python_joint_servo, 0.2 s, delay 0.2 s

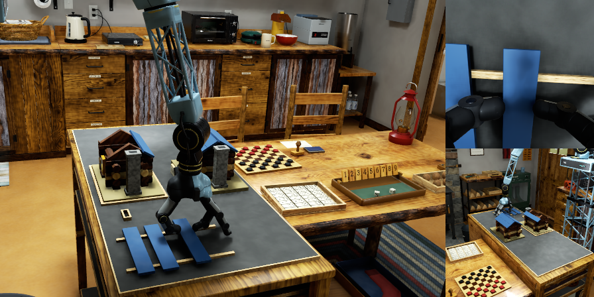R joints 40 83 2 81 -7 17 -33, 586 -418 896, -1 0 -100, 100 0 -1, 32, tips 0 -29 159, 30 112 167, 0 26 160, -30 106 170. Torso joints 943. Camera 226 -1469 1564, 37 86 -36, 93 -37 7
arm.servo_j([0.691, 1.447, 0.031, 1.407, -0.128, 0.296, -0.568])
arm.gripper.move(0.032)
arm.move_thumb(0.000, -0.029, 0.159)
arm.move_index(0.030, 0.112, 0.167)
arm.move_middle(0.000, 0.026, 0.160)
arm.move_ring(-0.030, 0.106, 0.170)
torso.move(0.943)

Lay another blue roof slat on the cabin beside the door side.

arm.servo_j([0.689, 1.442, 0.029, 1.414, -0.123, 0.294, -0.571])
arm.gripper.move(0.017)
arm.move_thumb(0.000, -0.014, 0.152)
arm.move_index(0.030, 0.101, 0.174)
arm.move_middle(0.000, 0.004, 0.149)
arm.move_ring(-0.030, 0.098, 0.174)
torso.move(0.949)
